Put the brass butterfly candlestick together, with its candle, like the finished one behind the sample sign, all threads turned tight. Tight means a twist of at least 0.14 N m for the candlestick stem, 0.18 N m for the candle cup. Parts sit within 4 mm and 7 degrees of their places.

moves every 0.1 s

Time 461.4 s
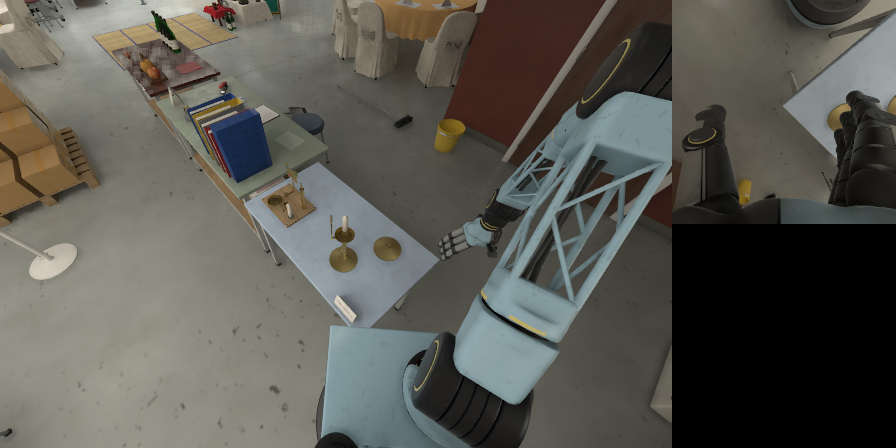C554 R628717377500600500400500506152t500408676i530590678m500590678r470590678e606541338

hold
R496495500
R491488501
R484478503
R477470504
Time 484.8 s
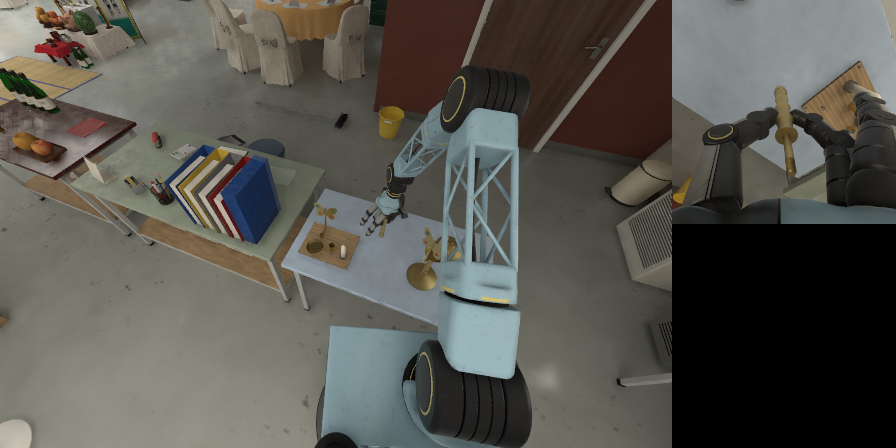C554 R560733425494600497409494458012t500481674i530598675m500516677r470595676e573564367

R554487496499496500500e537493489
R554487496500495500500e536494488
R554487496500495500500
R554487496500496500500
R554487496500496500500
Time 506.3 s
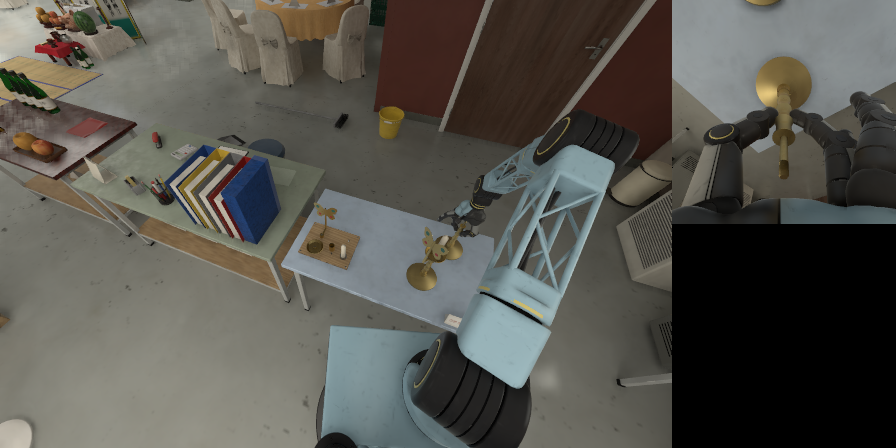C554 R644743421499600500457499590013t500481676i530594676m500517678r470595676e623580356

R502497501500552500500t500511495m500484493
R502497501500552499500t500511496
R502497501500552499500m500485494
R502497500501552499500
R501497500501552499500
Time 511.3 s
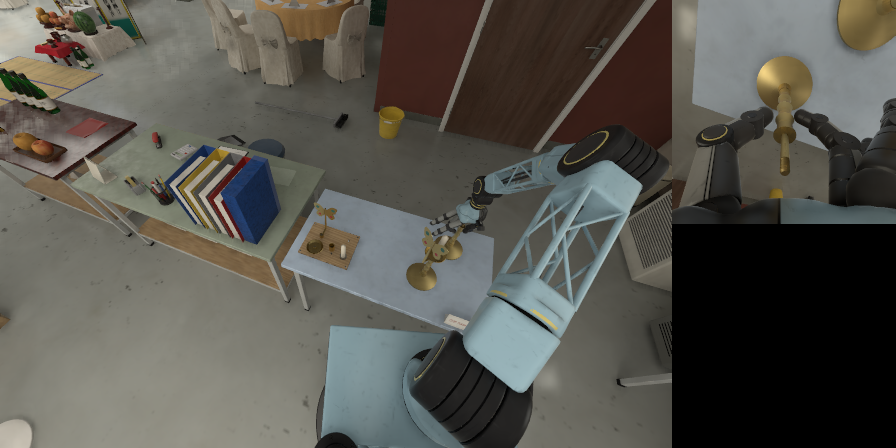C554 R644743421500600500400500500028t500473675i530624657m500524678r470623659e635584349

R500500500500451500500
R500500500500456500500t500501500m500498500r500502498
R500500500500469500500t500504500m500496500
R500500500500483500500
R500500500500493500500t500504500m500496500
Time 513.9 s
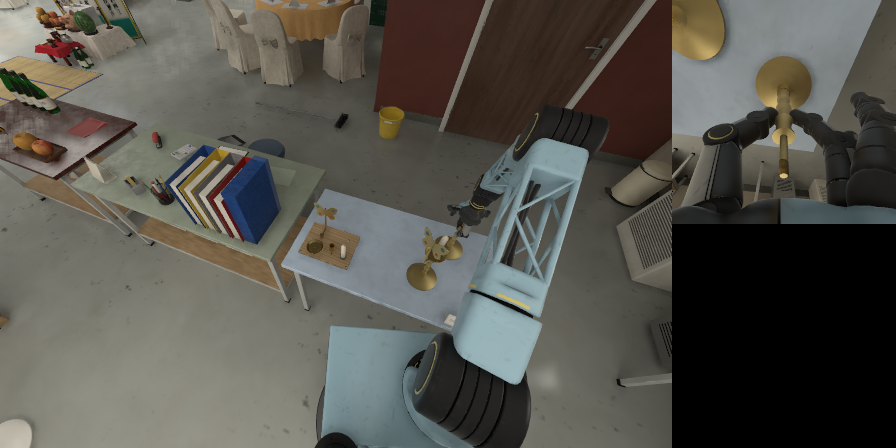C554 R644744421499600500532500595012t500481675i530595676m500516677r470601674e612580362

R501498500500552500500m500475488r500495502
R501497500500552500500r500495502
R501497500500551500500m500476489
R501497500500551499500
R501497500500551499500
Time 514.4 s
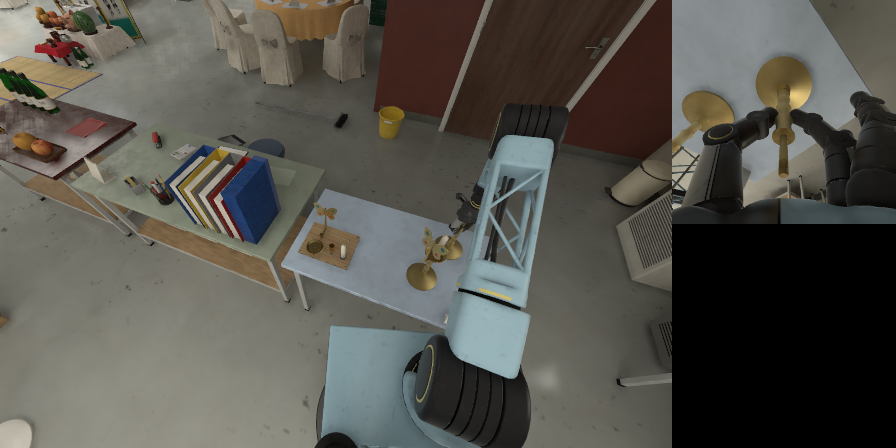C554 R644744421500600500597500526012t500481675i530595676m500517677r470595676e599581368

R500497500501551499500
R500497500501551500500
R500497500500551500500t500515494
R500497500500550500500m500476489
R499497500500549500500m500477490
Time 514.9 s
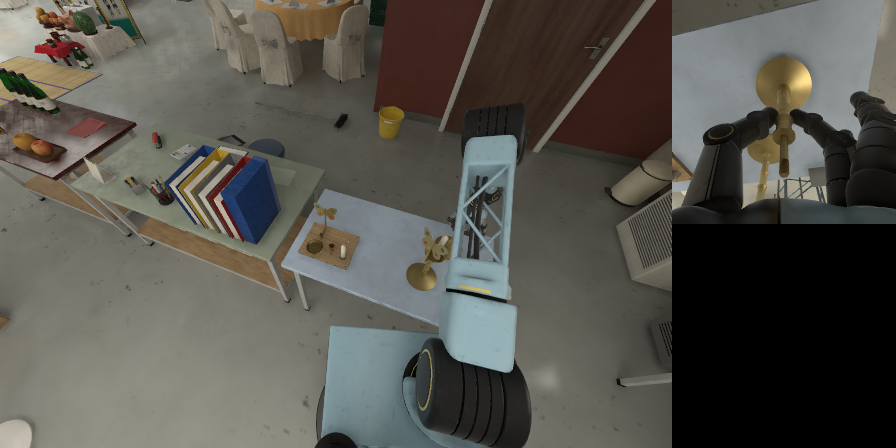C554 R644744421500600500576500436013t500481675i530595676m500517678r470595676e587585374

R499497501500548500500t500514494
R499497501500547500500m500478490
R499497501501546500500t500512495
R499497501501545500500m500479491e478511507
R499497501500539500500t500507498m500488496
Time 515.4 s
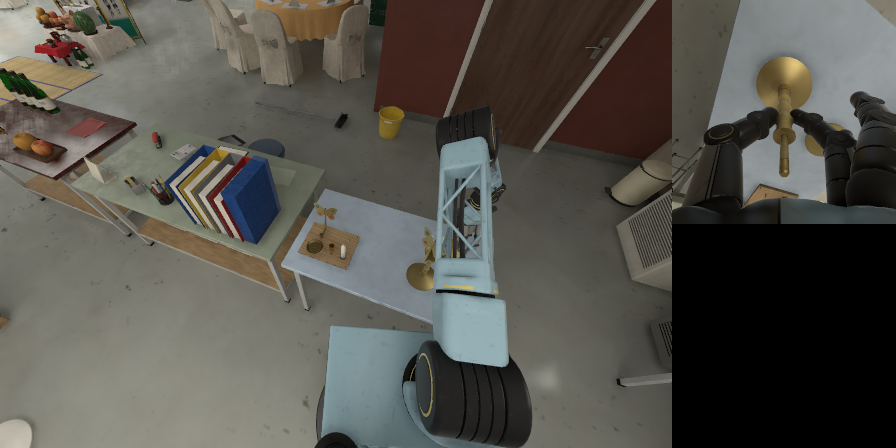C554 R644744421500600500498500400013t500481675i530595676m500517678r470595676e576591378

R498497502500527499500t500501500m500499500
Rt500499500m500500499
R499498501500494500500m500499499
R499500499500479500500t500498500m500498499e515489495
R500500499500465500500m500499499e526483491
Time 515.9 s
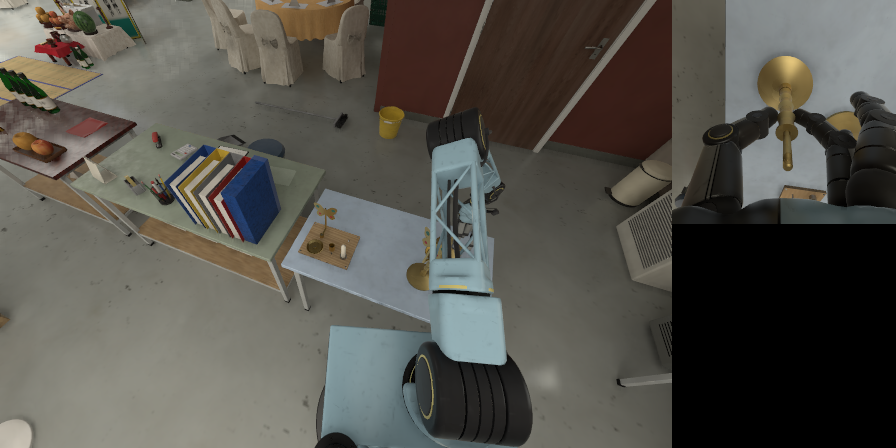C554 R644743421501600500488500401018t500480675i530595676m500521679r470595676e575591378

R501499499500455500500t500495500m500502499
R501500499499452500500t500495500i500514493m500504499r500514493
R499500500499451500500t500495500i500517491r500520489
R499500500500451500500i500521488m500502500r500522486
R501500499500451501500i500518488r500515489
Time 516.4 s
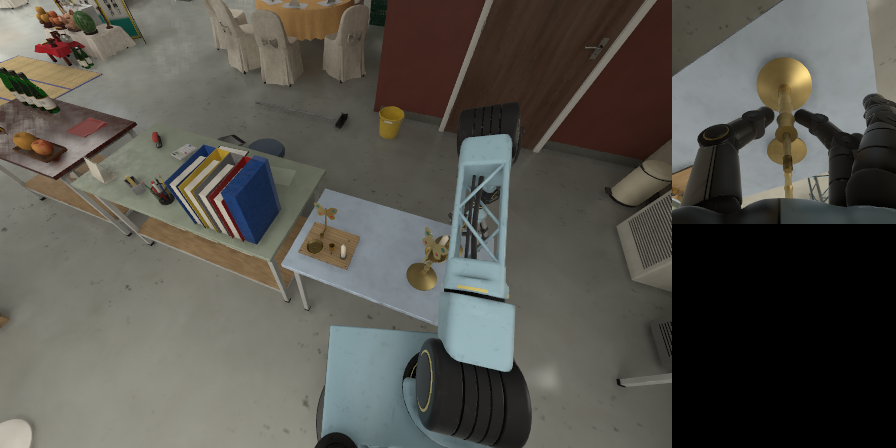C554 R644743421501600500569499428027t500474676i530611668m500525678r470612667e587584374

R501500499499450501500i500513490r500511491
R500500499499449500500i500507494r500507494
R499500500500449500500i500504496
R500500499500449500500
R501500499500449500500i500503497r500501499
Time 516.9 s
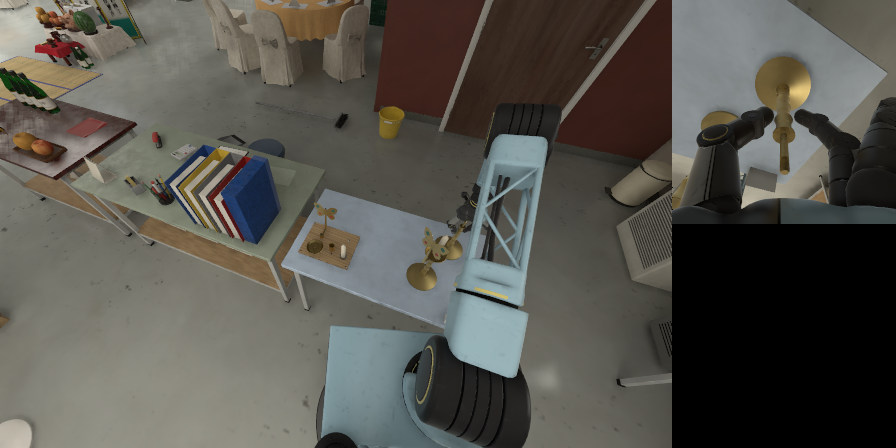C554 R644743421501600500599499516028t500474676i530622660m500525678r470624657e599580368

R500500499500449501500i500503497
R500500499499450501500
R501500499499450500500r500501500
R500500500500449500500
R499500500500451500500t500501500m500499500
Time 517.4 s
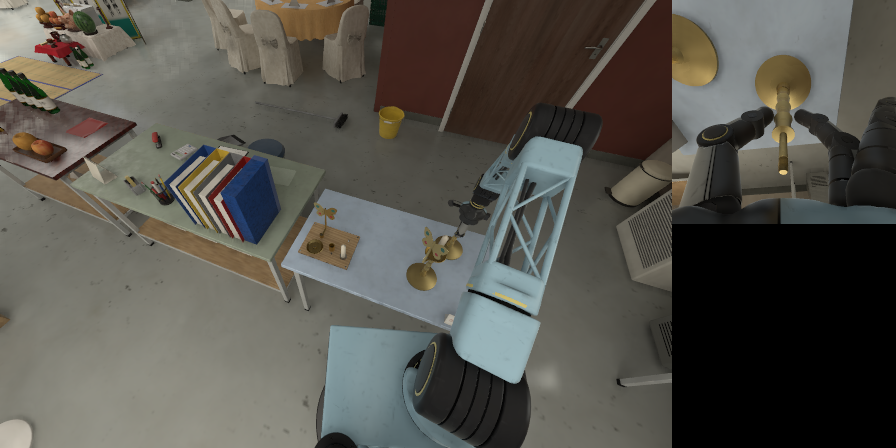C554 R644743421500600500543500590028t500474676i530621661m500525678r470625656e612579362

R500500500500465500500t500504500m500496500
R500500500500480501500
R500500500500492501500t500504500m500496500
R500500499500498500500t500504500m500496500
Rt500504500m500496500
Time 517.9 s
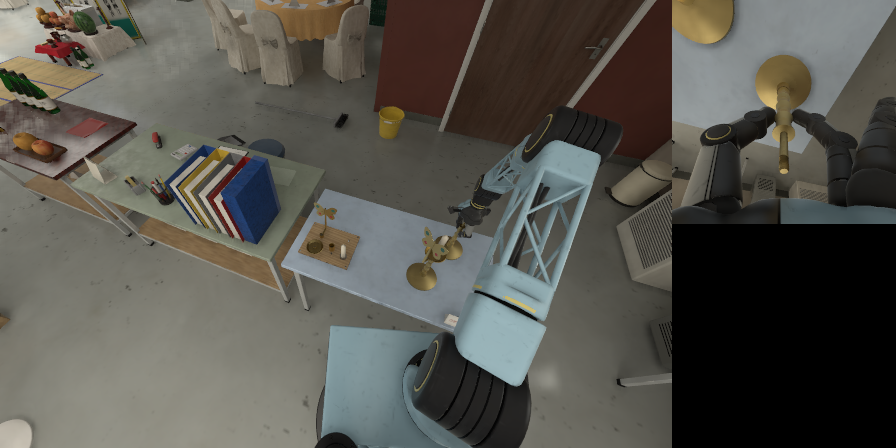C554 R644743421500600501507499600019t500478676i530621661m500520678r470625657e617579359

Rt500504500m500496500
Rt500501500m500499500
Rt500509496i500502498m500485494r500498502
Rt500519491i500498501m500470485r500494505
Rt500526487i500495504m500461478r500492507
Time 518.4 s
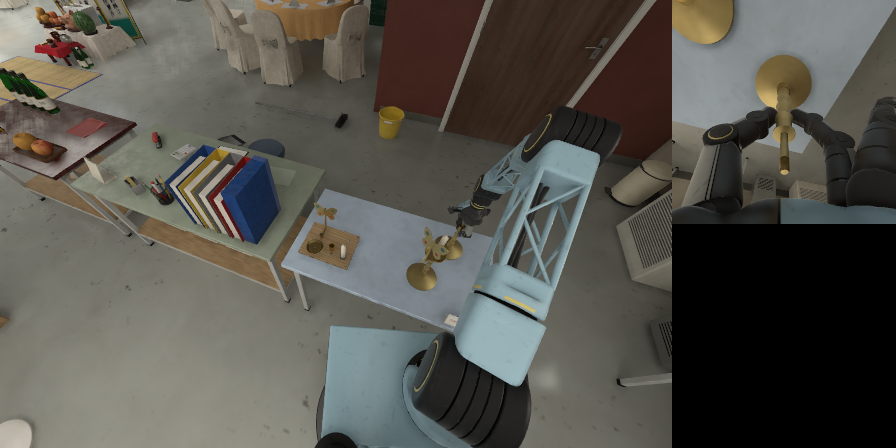C554 R644743421500600501507499600013t500480675i530619662m500517677r470623659e617579359

R500500500i500494505r500492506
Rt500525488i500495504r500492506
Ri500496502r500492506
Ri500496502r500492505
R499499500499504500500r500492505
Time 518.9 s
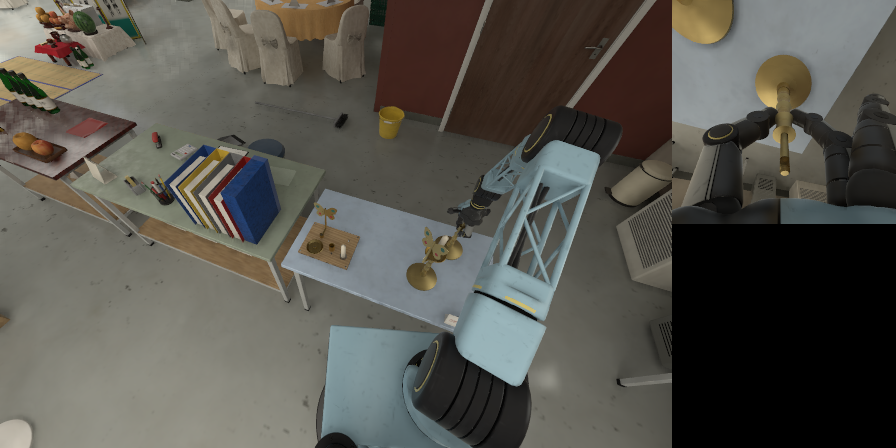C554 R644744421500600501507499600012t500481675i530608670m500516677r470612667e617580359

R499499500499512500500i500502499r500493505
R499499500500524500500r500492505
R499499500500537500500r500495503
R499499501500546500500r500501499
R499499501500549500500i500501499r500501499
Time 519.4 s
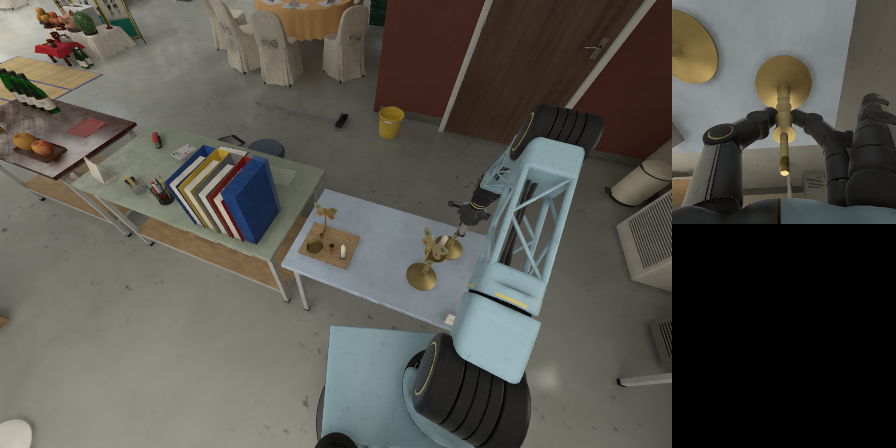C554 R644744421500600500556500583012t500481675i530607671m500516677r470602674e610579363

R499499501500549500500r500499500
R500499501500549500500
R500499501500549500500r500496502
R500499502500549500500
R500498502501542500500r500496502
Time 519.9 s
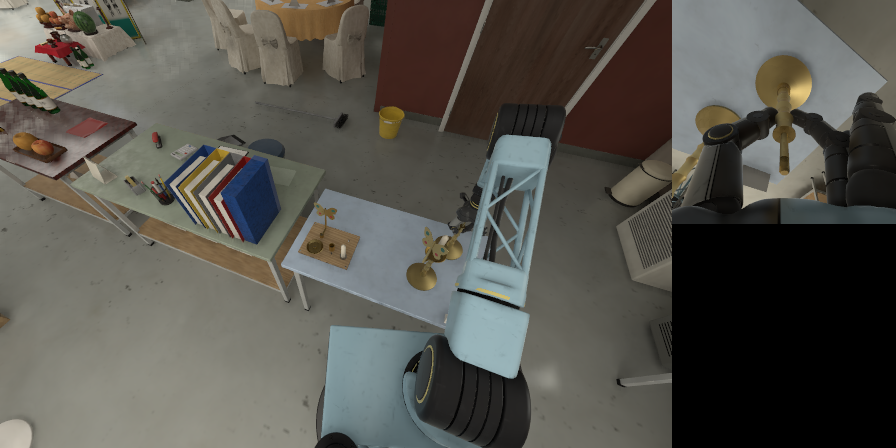C554 R644744421500600500600500505012t500481675i530603673m500516677r470599675e599581369

R500498502501530499500
R500498502500521500500
R500498502500517500500
R500498502500517500500
R500498502501517500500
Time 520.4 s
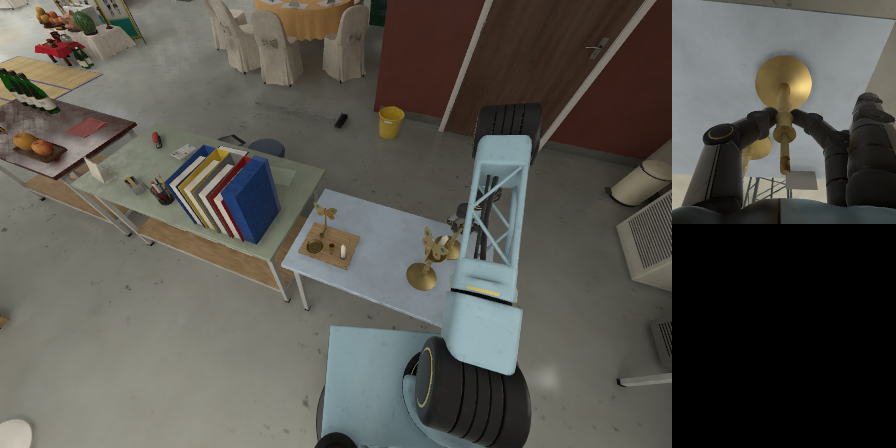C554 R644744421500600500594500466012t500481675i530603673m500517677r470597676e592583372

R501498502501517500500
R501498502500517500500
R500498502500517500500
R500498502501517500500
R501498502501517500500
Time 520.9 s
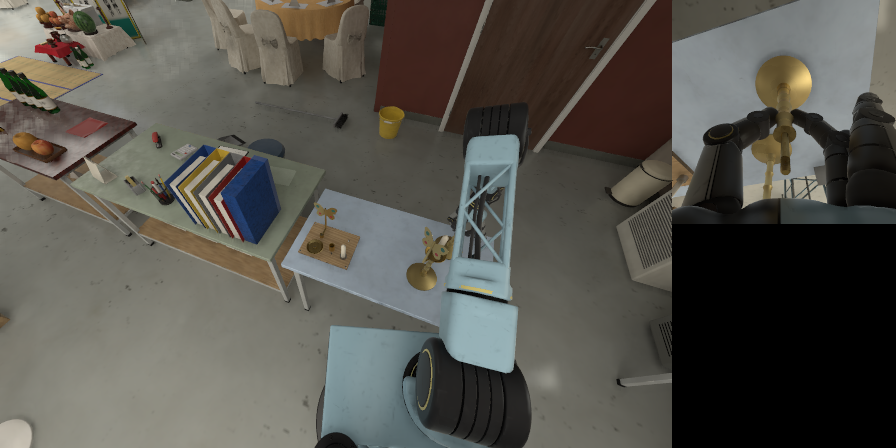C554 R644744421501600500578499438012t500482675i530603673m500517677r470597676e588584373

R501498502500517500500
R501498502500517500500
R501498502501517500500
R501498502501517500500
R501498502501517500500
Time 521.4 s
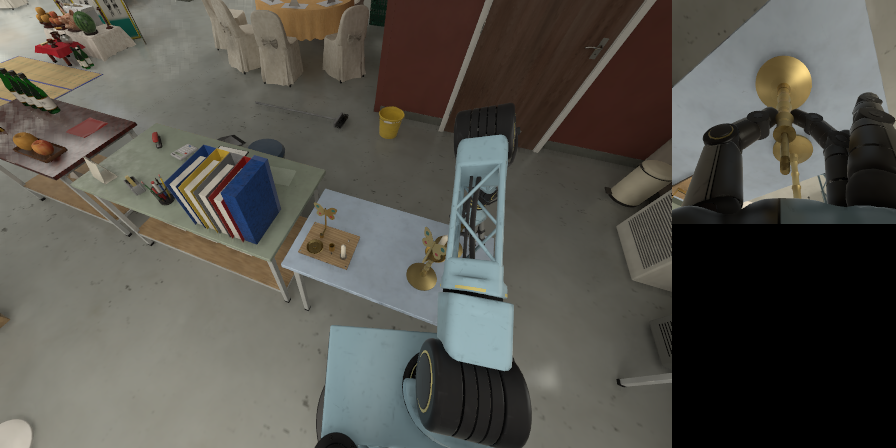C554 R644744421500600499552499415012t500481675i530603673m500517677r470597676e584586375

R501498502501517500500
R501498502501518500500
R501498502500518500500
R501498502500517500500
R501498502501515500500
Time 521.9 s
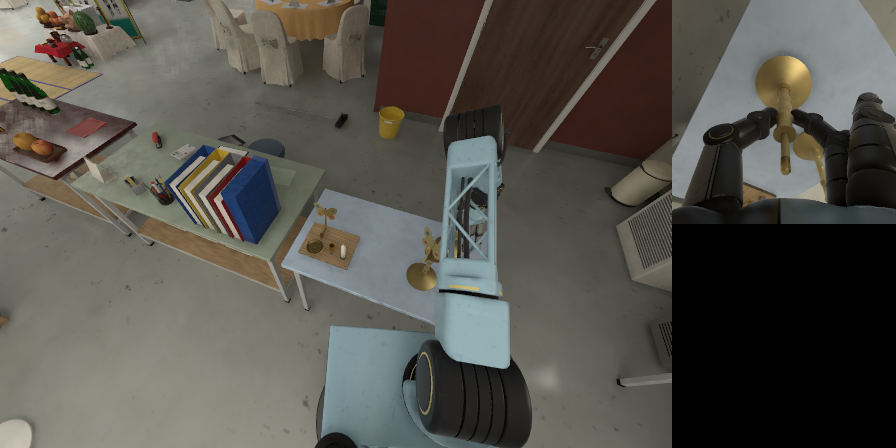C554 R644744421500600499523499403012t500482675i530603673m500517677r470597676e580588377

R501498502501511500500
R501498501501507500500
R501498501501506500500
R500500500500498500500
hold
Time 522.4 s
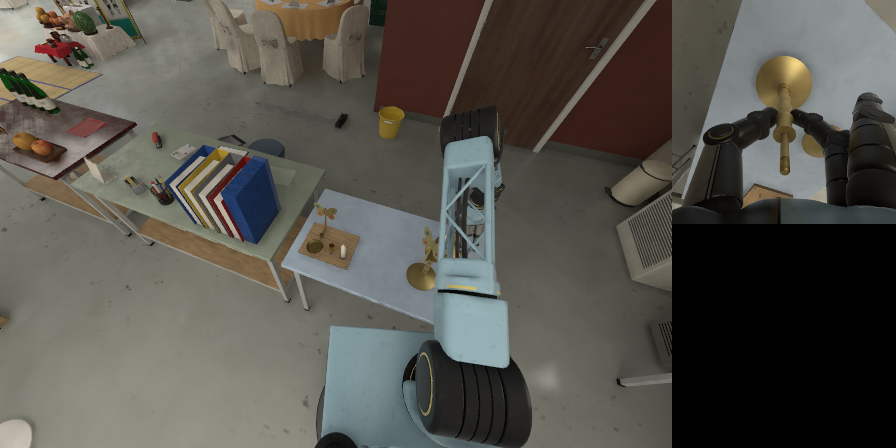C554 R644744421500600499513499401012t500482675i530603673m500517677r470597676e579589377

hold
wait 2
Rt500514494i500503498m500478490r500499500
Rt500501500i500501500m500498500r500499500
Rt500499500m500500501r500501500
Rm500500499r500501500
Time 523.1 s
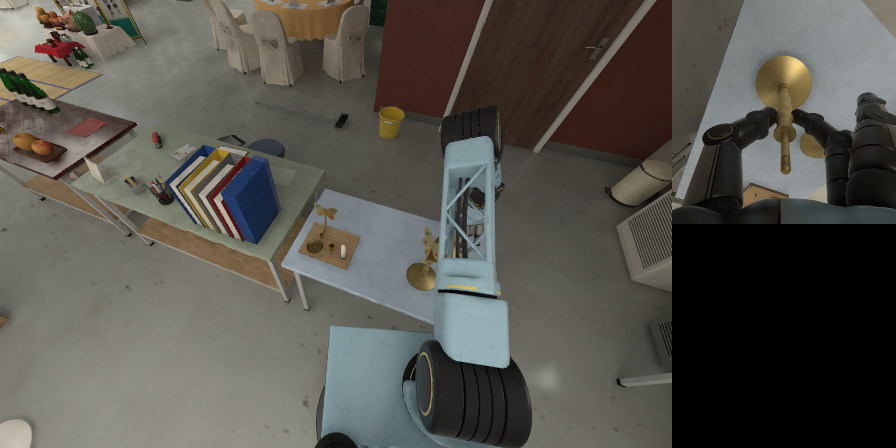C554 R644744421500600499515499401016t500480675i530603673m500519678r470597676e579589377

Rt500499499m500500499
Rm500500499
Rt500495500i500501500m500504500r500503498
Rt500490500i500512492m500508500r500515491
Rt500491501m500509500r500517490
Rt500495501i500516488m500505501r500516490
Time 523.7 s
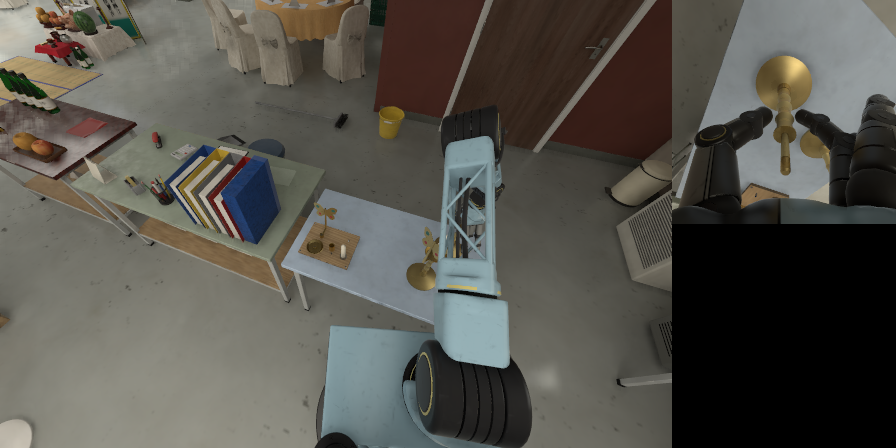C554 R644744421500600499515499401032t500471675i530613667m500527677r470611668e579589377

Ri500510492r500514489
Ri500509492r500511491
Ri500505496
Ri500505496
Ri500505496
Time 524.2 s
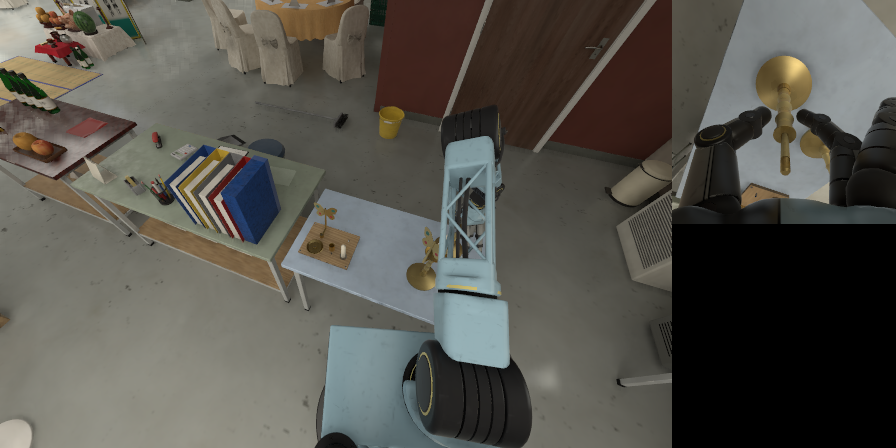C554 R644744421500600499515499401034t500471676i530622659m500528678r470624658e579589377

Ri500502498r500501499
hold
R500495500
R500484500
R500471500
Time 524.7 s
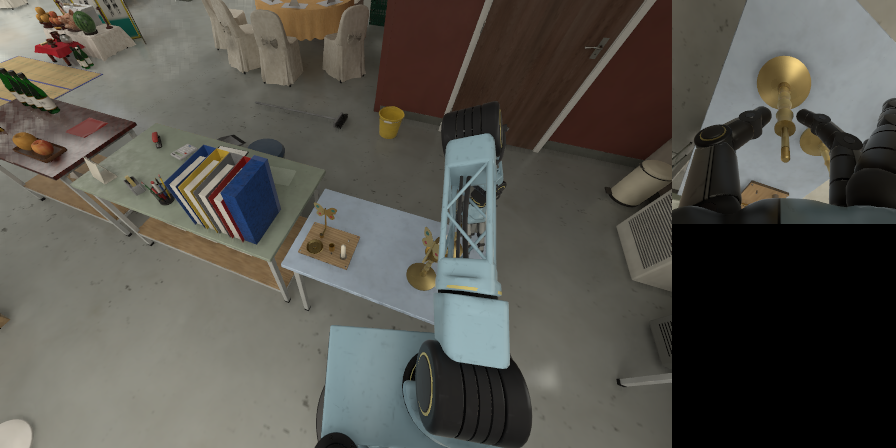C554 R644740421500600499515499401034t500471676i530624657m500528678r470624657e579587376

R499461499
R499457499
R500458500
R498465500
R494476502499497500500
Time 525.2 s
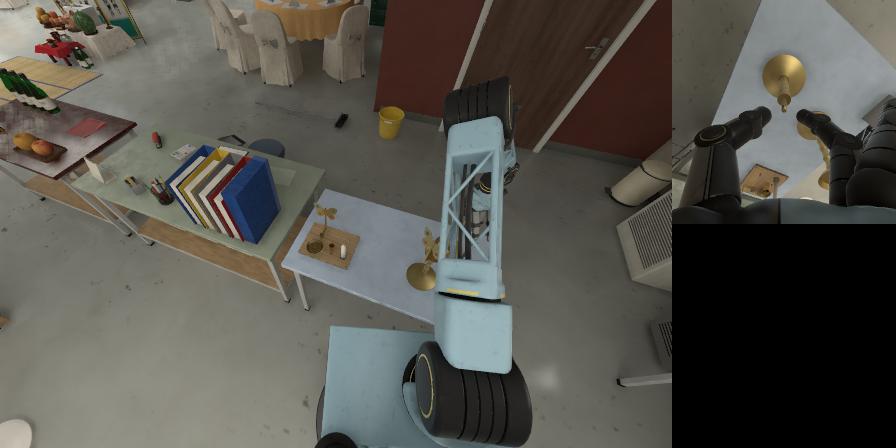C554 R643719421501600500515500401034t500471676i530624657m500528678r470625657e574572371

R489488502499495500500
R486498502500493500500
R487502502500493500500
R492501502
hold
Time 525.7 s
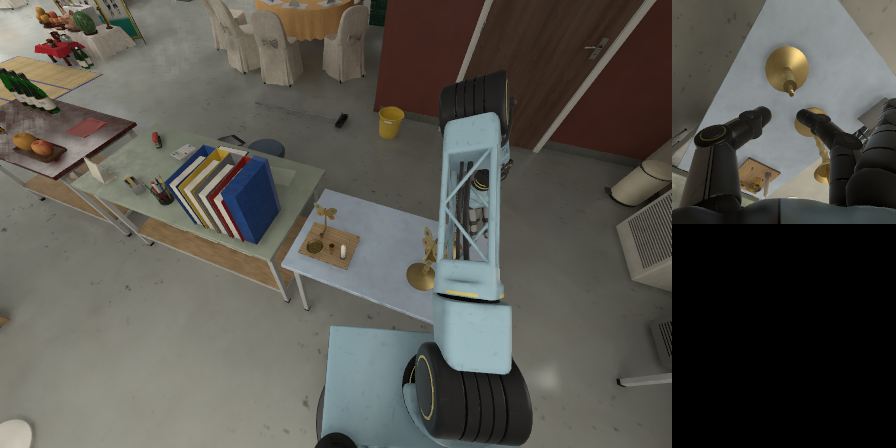C554 R638718422501600499525499403034t500471676i530624657m500528678r470625657e571569370

hold
hold
hold
R500500500
Rt500492503i500496503m500507502r500496503
Rt500473507i500486511m500523505r500486511
